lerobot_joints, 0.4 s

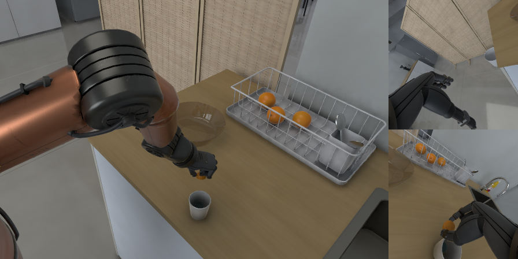R joints 82 37 33 115 -137 37 143, 315 -585 114, 18 3 -98, 18 -98 0, 13, tips 14 22 104, 13 56 105, 5 38 53, -8 36 47. L joints -51 29 -21 125 100 -25 -78, 429 -10 288, 0 0 -100, -100 0 0, 81, tips 13 10 103, 18 -89 104, 3 -89 105, -11 -90 102. Torso joints 256. Camera -236 -549 741, 76 -1 -65, 2 -100 5
{"right_j1.pos": 82.2, "right_j2.pos": 37.2, "right_j3.pos": 32.7, "right_j4.pos": 114.8, "right_j5.pos": -136.8, "right_j6.pos": 37.5, "right_j7.pos": 143.4, "right_grip.pos": 16, "right_thumb_x.pos": 14.0, "right_thumb_y.pos": 21.7, "right_thumb_z.pos": 104.3, "right_index_x.pos": 12.8, "right_index_y.pos": 56.3, "right_index_z.pos": 105.3, "right_middle_x.pos": 5.4, "right_middle_y.pos": 37.8, "right_middle_z.pos": 52.9, "right_ring_x.pos": -8.2, "right_ring_y.pos": 35.8, "right_ring_z.pos": 47.4, "left_j1.pos": -51.2, "left_j2.pos": 29.0, "left_j3.pos": -21.4, "left_j4.pos": 124.9, "left_j5.pos": 99.6, "left_j6.pos": -24.7, "left_j7.pos": -78.1, "left_grip.pos": 100, "left_thumb_x.pos": 12.6, "left_thumb_y.pos": 10.3, "left_thumb_z.pos": 103.3, "left_index_x.pos": 17.8, "left_index_y.pos": -89.0, "left_index_z.pos": 104.3, "left_middle_x.pos": 3.4, "left_middle_y.pos": -89.5, "left_middle_z.pos": 105.3, "left_ring_x.pos": -10.6, "left_ring_y.pos": -90.1, "left_ring_z.pos": 102.1, "t1.pos": 255.8}

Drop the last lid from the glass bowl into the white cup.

{"right_j1.pos": 87.9, "right_j2.pos": 37.5, "right_j3.pos": 32.3, "right_j4.pos": 119.0, "right_j5.pos": -144.0, "right_j6.pos": 39.0, "right_j7.pos": 146.3, "right_grip.pos": 0, "right_thumb_x.pos": 14.7, "right_thumb_y.pos": 28.4, "right_thumb_z.pos": 103.2, "right_index_x.pos": 13.9, "right_index_y.pos": 49.2, "right_index_z.pos": 103.4, "right_middle_x.pos": 5.4, "right_middle_y.pos": 37.0, "right_middle_z.pos": 53.5, "right_ring_x.pos": -8.1, "right_ring_y.pos": 35.6, "right_ring_z.pos": 47.6, "left_j1.pos": -51.2, "left_j2.pos": 29.0, "left_j3.pos": -21.4, "left_j4.pos": 124.9, "left_j5.pos": 99.6, "left_j6.pos": -24.7, "left_j7.pos": -78.1, "left_grip.pos": 100, "left_thumb_x.pos": 12.6, "left_thumb_y.pos": 10.3, "left_thumb_z.pos": 103.3, "left_index_x.pos": 17.7, "left_index_y.pos": -89.0, "left_index_z.pos": 104.3, "left_middle_x.pos": 3.4, "left_middle_y.pos": -89.5, "left_middle_z.pos": 105.3, "left_ring_x.pos": -10.6, "left_ring_y.pos": -90.1, "left_ring_z.pos": 102.1, "t1.pos": 255.8}
